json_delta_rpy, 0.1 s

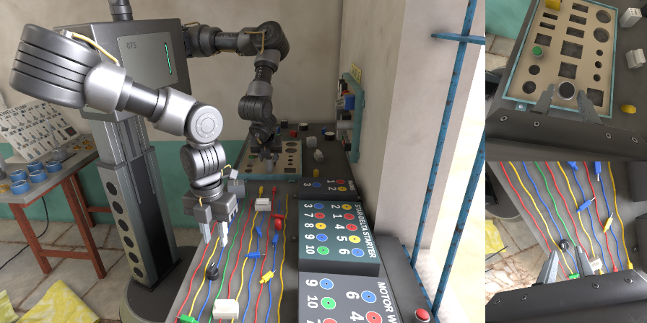R 520 -281 106, 0 0 -100, 99 14 0, 32. L 425 213 77, -19 53 -83, 94 34 0, 43. Base. Camera 872 -696 555, -48 77 -43, 87 49 -8

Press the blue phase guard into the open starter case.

{"left": {"position": {"x": -1.1, "y": -12.4, "z": 9.7}, "rotation": {"roll": -1.0, "pitch": 1.4, "yaw": -4.4}}}
